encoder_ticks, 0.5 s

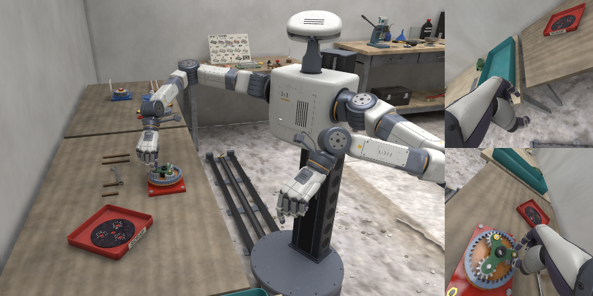R joints 104 71 -117 100 -73 40 156, 546 -331 82, 0 0 -100, 72 69 0, 10, tips 15 29 125, 15 64 126, 7 44 74, -10 40 66, -22 39 60. L joints 64 72 -55 126 65 -75 43, 495 276 163, 0 0 -100, -99 17 0, 32, tips 15 -14 124, 15 -79 126, 6 -43 74, -9 -40 66, -21 -39 60. Torso joints 613. Base. Camera 1109 682 705, -61 -67 -44, -74 67 -1
3234,2856,713,3186,1218,2508,3820,10,15,29,125,15,64,126,7,44,74,-10,40,66,-22,39,60,2772,2862,1420,3480,2782,1199,2532,32,15,-14,124,15,-79,126,6,-43,74,-9,-40,66,-21,-39,60,613,0,0,2048

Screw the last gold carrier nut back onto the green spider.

3159,2801,817,3037,1474,2786,3260,10,15,29,125,15,64,126,7,44,74,-10,40,66,-21,39,59,2771,2862,1420,3480,2782,1200,2531,32,15,-14,125,15,-79,126,6,-43,74,-10,-40,66,-21,-39,60,613,0,0,2048
